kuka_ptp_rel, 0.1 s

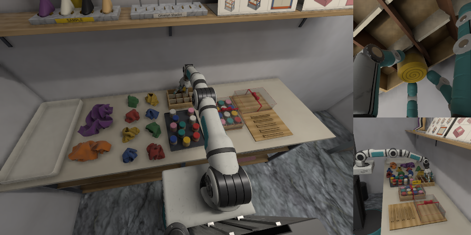R joints 3 78 32 2 53 -4, 877 -38 70, 28 1 -96, 96 0 28, 51, tips 0 -32 146, 98 -32 142, 20 28 147, -20 28 147, -93 -30 143. Torso joints 737. Base. Camera 17 175 854, 58 -9 -81, -16 -99 0

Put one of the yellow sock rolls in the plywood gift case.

GRIP(56.9)
SET_thumb({thumb_x 0.0, thumb_y -2.2, thumb_z 0.0})
SET_index({index_x 0.5, index_y -1.0, index_z -1.3})
SET_middle({middle_x 1.3, middle_y 2.3, middle_z 0.0})
SET_ring({ring_x -2.3, ring_y 2.9, ring_z 0.1})
SET_little({little_x -1.0, little_y -1.0, little_z 0.0})
